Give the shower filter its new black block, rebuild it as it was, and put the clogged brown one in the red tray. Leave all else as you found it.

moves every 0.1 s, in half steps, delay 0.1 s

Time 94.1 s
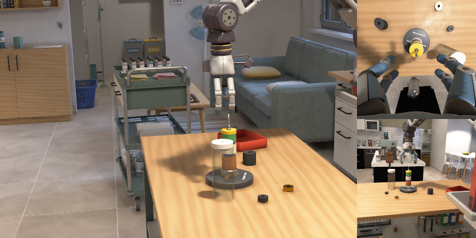C513 R528584646500600500507500400078t519453646i518547646m482548647r482452647e598480694

R500560500t500509500i500489500m500489500r500511500
R500574500t500506500i500488500m500489500r500512500
R500570500t500505500i500488500m500488500r500512500
R500554500t500507500i500488500m500488500r500512500
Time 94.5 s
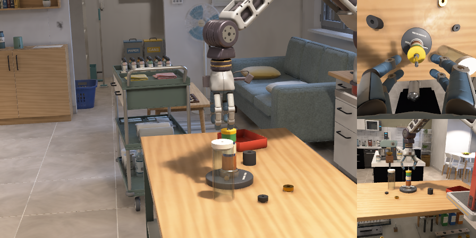C513 R528597646500600500507500400055t519462646i518533646m482535647r482466647e595486692

R500534500t500509500i500489500m500488500r500512500
R500516500t500511500i500489500m500488500r500512500
Rt500511500i500501500m500488500r500511500
Rt500511500i500503500m500495500r500505500
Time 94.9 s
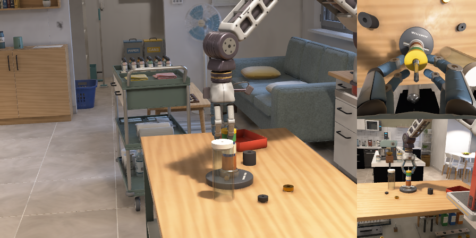C513 R528601646500600500507500400036t519473647i518525647m482520647r482480647e594488691

Rt500499500m500495500r500505500
Rt500501499i500491498m500497498r500504498
Rt500504498i500484497m500492497r500508497
Rt500510497i500483496m500489495r500511495
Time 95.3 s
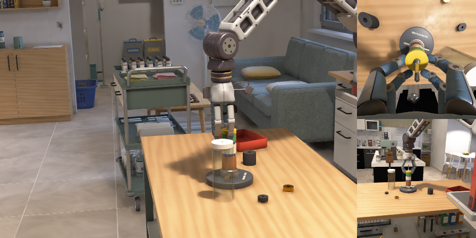C513 R528602646500600500507500400035t519474647i518525646m482514645r482486645e594488691

R500500500i500486497
Rt500511497m500494498r500506498
hold
Ri500486496m500498500r500502500
R500496500
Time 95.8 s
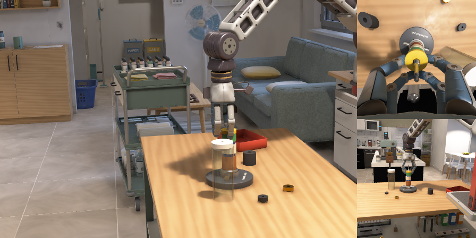C513 R528602646500600500507500400034t519475646i518525647m482507643r482493643e594488691

R500488500
R500472500
R500452500
R500434500
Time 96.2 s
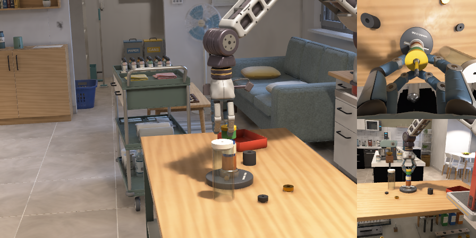C513 R528596646500600500507500400034t519475646i518525647m482507643r482493643e595485692

R500424500
R500420500
R500422500
R495434501500502500500
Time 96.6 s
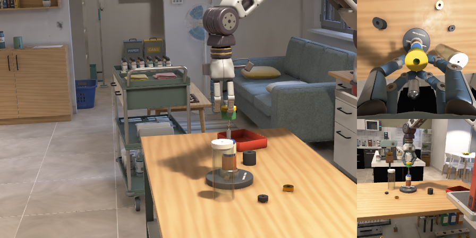C513 R528581646500600500507500400034t519475646i518525647m482507643r482493643e599479694

R485452505500504500500
R473476510501508498500
R462494515501514498500
R448518519500522500500
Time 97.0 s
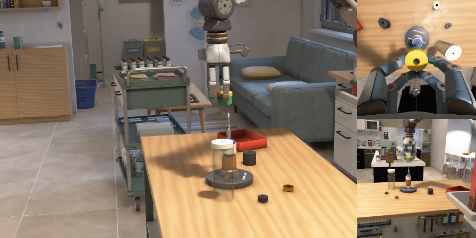C513 R523574648500600500502500400034t519475646i518525647m482507643r482493643e598479696

R438542524500528500500
R432566526500536500500
R430584527500542500500
R434596527501544503500
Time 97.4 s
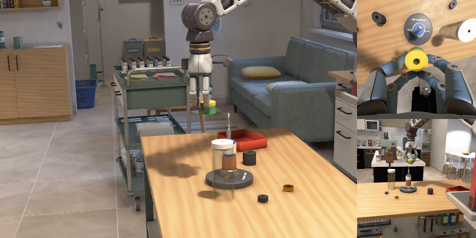C513 R510586653501600500478500402034t519475646i518525647m482507643r482493643e588492696

R441606526501544503500
R452610523500546500500
R460614518500546500500
R469614514499544502500
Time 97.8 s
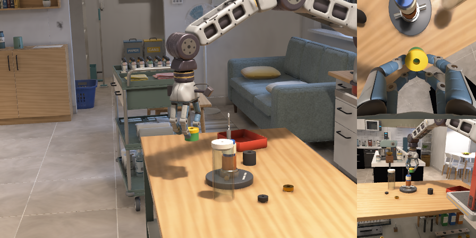C513 R500608658501600500448501414034t519475646i518525647m482507643r482493643e578511697

R481610510499538502500
R488598509499530502500
R495582504500518500500
R499558502
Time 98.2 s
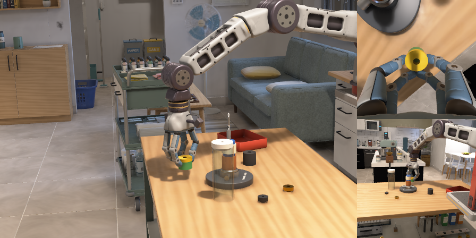C513 R497628660500600500431500427034t519475646i518525647m482507643r482493643e574525696

R500536500
R500518500
R500508500
hold
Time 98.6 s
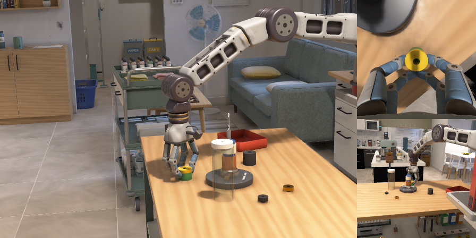C513 R497633660500600500431500428034t519475646i518525646m482507643r482493643e573529696

R500502500
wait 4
R500502500500502500500t500505499i500493499m500499500r500501500
R500500500500504500500t500499500i500499500m500499500r500501500
Ri500501500m500501500r500499500
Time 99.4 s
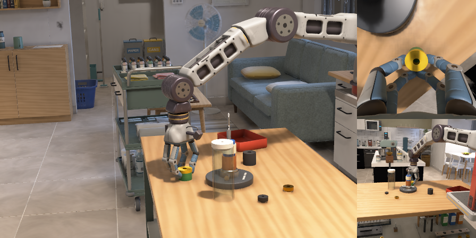C513 R497633660500600500430500428035t519474647i518525647m482507643r482493643e573529696

R500502500502502501500
Rt500500499i500501500m500502500r500498500
Rt500499500i500501500
Rt500495500i500505500m500506501r500494501
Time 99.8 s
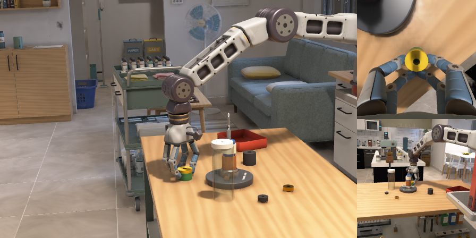C513 R497633660500600500430500429038t519473646i518527647m482509643r482491643e573529696

Rt500492500i500508500m500515502r500485502
Rt500490500i500510500m500523503r500477503
Rt500489500i500511500m500523502r500477502
Rt500491500i500510500m500518501r500482501
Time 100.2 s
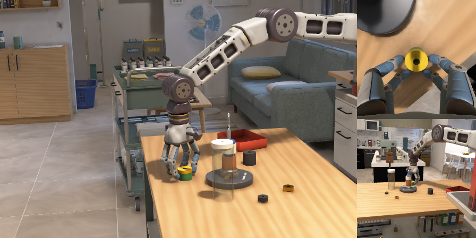C513 R497633660500600500430500429059t519462646i518537647m482529646r482471646e573529696

Rt500495500i500506500r500489500
Rt500499500i500502500m500506500
R500492500t500498500i500502500m500505500r500495500
R502482501t500495500i500505500m500507500r500493500
